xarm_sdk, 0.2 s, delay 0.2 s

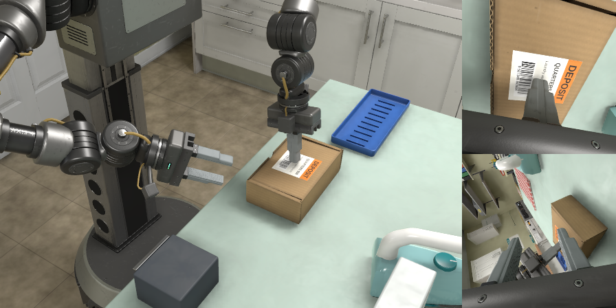R 519 -241 158, 75 57 -32, -33 -9 -94, 50. L 569 -34 84, 19 -12 -97, 98 7 18, 0. Base. Camera 1031 -893 863, -47 62 -62, 80 60 0
right.set_servo_cartesian([519.3, -240.9, 158.4, -108.9, 7.0, -55.1])
right.set_gripper_position(390)
left.set_servo_cartesian([569.3, -33.8, 84.2, 169.6, 7.8, 92.6])
left.set_gripper_position(0)
base.move(0.0, 0.0, 0.0)

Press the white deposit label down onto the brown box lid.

right.set_servo_cartesian([519.1, -240.8, 158.5, -108.8, 7.0, -55.1])
left.set_servo_cartesian([547.1, -35.3, 76.7, 169.6, 7.7, 92.6])
left.set_gripper_position(3)
base.move(-0.1, 0.0, 0.0)
